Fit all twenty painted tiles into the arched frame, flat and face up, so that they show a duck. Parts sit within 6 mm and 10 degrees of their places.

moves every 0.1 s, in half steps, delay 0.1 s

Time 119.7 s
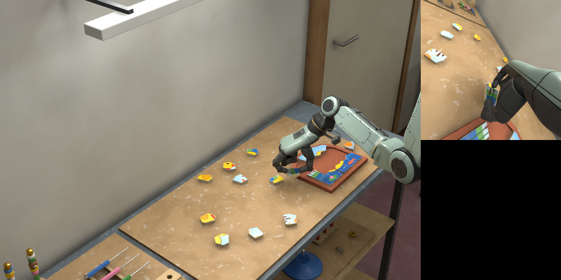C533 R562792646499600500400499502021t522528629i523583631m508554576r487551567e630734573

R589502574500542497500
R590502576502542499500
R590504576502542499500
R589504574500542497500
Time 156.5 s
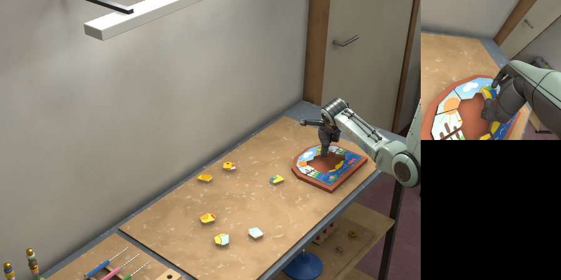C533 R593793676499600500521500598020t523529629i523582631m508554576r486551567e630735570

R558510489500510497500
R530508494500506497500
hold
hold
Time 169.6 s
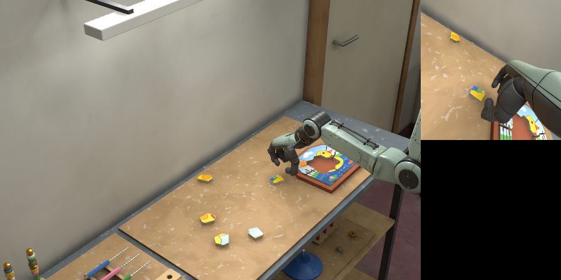C533 R551794651500600500445500583020t522529629i523583630m508553590r486548580e631735565

R500500500
hold
hold
hold
R487510492
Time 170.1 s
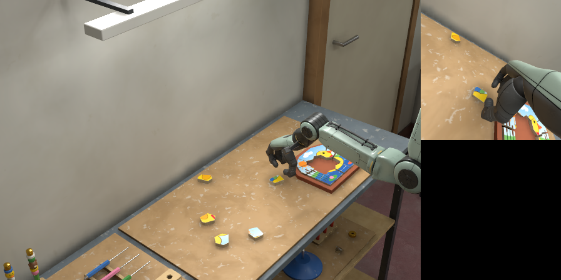C533 R550794650500600500445500584020t522530629i523583630m508553590r486548580e630735565

R477520485
R478524486
R486524490
R495522496
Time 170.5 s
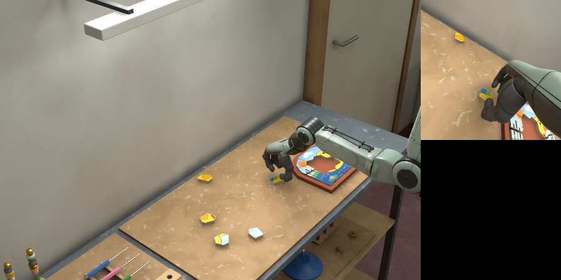C533 R547798648500600500445500584020t522529629i523583630m508553590r486548580e629735566

R500518500t500502500i500498500
R500512500t500505500i500495500
R500506500
Ri501495500
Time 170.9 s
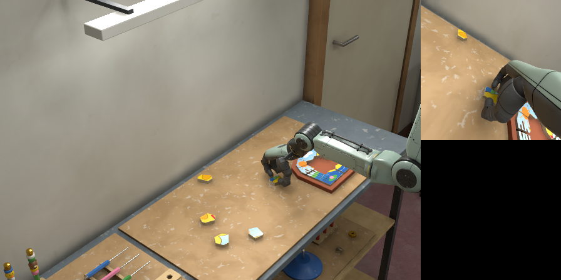C533 R546802647500600500445500584017t522531629i523581630m508553590r486548580e629735566

Ri501495500
Rt500499500i500499500
Rt500499499i500499499m500500499r500500499
Rt500502498i500497498m500500496r500500497
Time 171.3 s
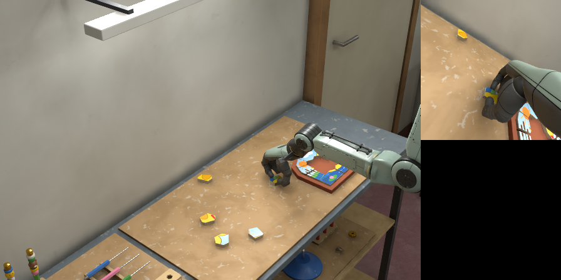C533 R546802647500600500445500584013t522533629i524577631m508553590r486548580e629735566

Rt501506498i501493498r500500496
Rm500500496
R500494500m500500496r500500497
R500490500m500500496r500500497
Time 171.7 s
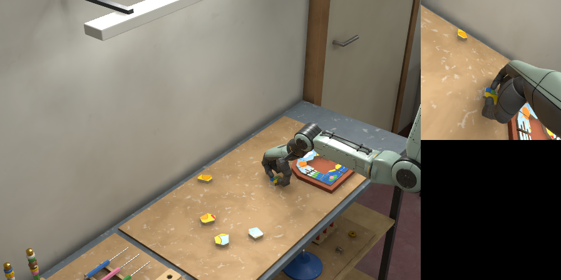C533 R546802647500600500445500584013t522533629i523577631m508553586r486548576e629735566

R500480500m500500496r500500497
R501472502500498500500m500500496r500501497
R510466503500488500500m500500496r500501497
R521468505500476500500
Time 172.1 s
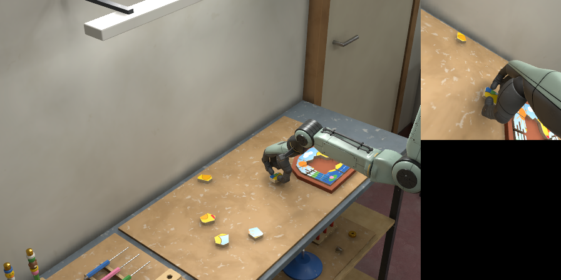C533 R546798647500600500445500583013t523533629i523577631m508553581r486549573e629735566

R527478508500466500500m500501497r500501497
R533488509500460500500
R535492507500456500500
R536494509500454500500i501493497m500500499r500501498
